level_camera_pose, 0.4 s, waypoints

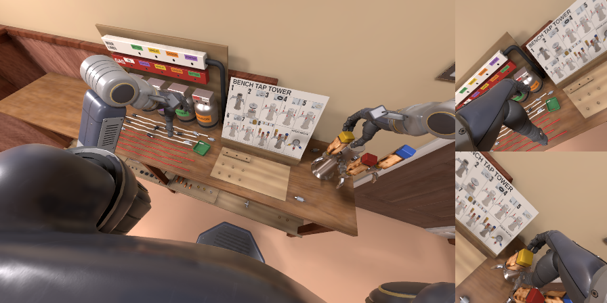R 401 390 305, 0 100 1, 15 -1 99, 49, tips 15 14 124, 24 78 126, 6 78 125, -10 40 66, -21 39 60. L -161 375 358, 0 100 0, -33 0 -94, 96, tips 15 12 123, 21 -106 124, 4 -106 125, -13 -107 122, -28 -104 102. Base. Camera 1506, 0 85 53, 100 0 0
R600597326500600501515499599049t500500500i500500500m500500500r500500500l500500500 L460594340500600500467500406096t500500500i500500500m500500500r500500500l500500500 B500500500

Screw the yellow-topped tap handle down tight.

R598598327500600501515499599049i500501500 B500499500
